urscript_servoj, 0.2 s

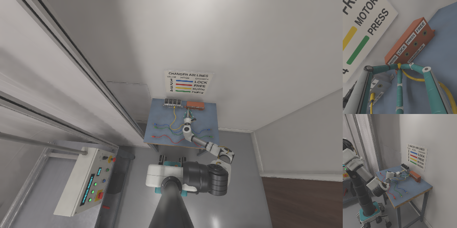R joints 26 34 -76 91 -43 -61 -87, 645 -130 49, 94 -7 -33, -33 -16 -93, 9, tips 0 -14 200, 8 4 200, -9 5 200. Torso joints 505. Base. Camera 35 -2 1150, 45 5 -89, 9 -100 0
servoj([0.4575, 0.6015, -1.3217, 1.5958, -0.7559, -1.0561, -1.5108])
rq_move(242)
set_thumb([0.000, -0.014, 0.200])
set_index([0.008, 0.004, 0.200])
set_middle([-0.009, 0.005, 0.200])
set_torso([0.505])
set_base([0.000, 0.000, 0.0000])

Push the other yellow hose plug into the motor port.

servoj([0.4647, 0.5903, -1.3216, 1.5524, -0.7896, -1.0288, -1.4750])
rq_move(245)
set_index([0.004, 0.008, 0.200])
set_middle([-0.005, 0.005, 0.200])
